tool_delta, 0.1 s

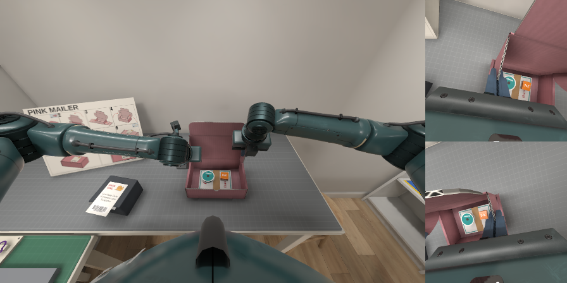R 119 384 361, 2 94 35, 100 0 -5, 2. L -89 400 359, 1 78 62, 100 -1 -1, 2. Base. Head 0 42. Camera 1406, 0 67 74, 100 0 0

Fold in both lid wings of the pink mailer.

R485500506500516503498 L485501501500515497498 B500500500 E500500
